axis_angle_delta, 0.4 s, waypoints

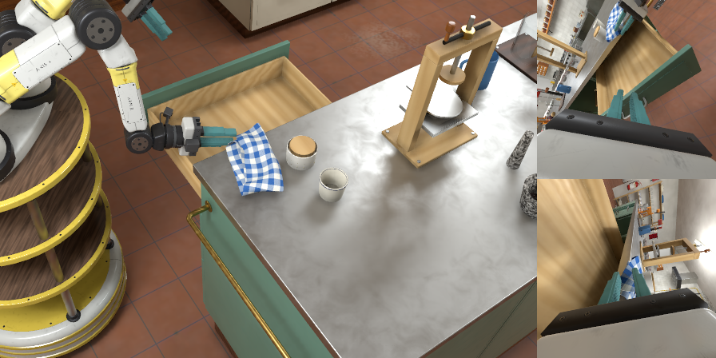R 660 177 856, 89 41 -19, 17 8 98, 26. L 375 487 930, 77 -36 -53, -60 -9 -80, 16. Camera 933 -1034 2163, -8 64 -77, 98 19 6

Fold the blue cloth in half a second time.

right position: 1.2 1.0 0.7; rotation: -0.45 0.14 0.88 0.3
left position: -0.1 0.0 0.0; gripper: 1.5
